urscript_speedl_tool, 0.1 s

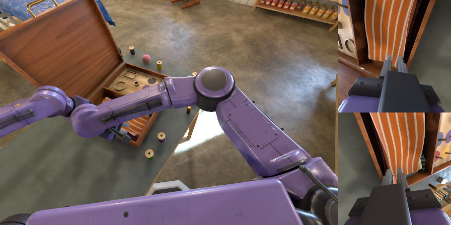R -185 524 257, 15 93 34, 39 -37 84, 18. L -322 524 320, 16 93 34, -39 37 -84, 18. Base. Camera 582, 0 84 54, 100 0 0

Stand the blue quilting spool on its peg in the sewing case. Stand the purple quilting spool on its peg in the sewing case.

speedl(in_tool([0.000, -0.014, -0.064, -0.04, 0.02, 0.01]), a=5) # right
rq_move(205) # right
speedl(in_tool([0.001, 0.015, -0.064, 0.00, 0.00, 0.00]), a=5) # left
rq_move(205) # left
set_base([0.000, 0.000, 0.00])
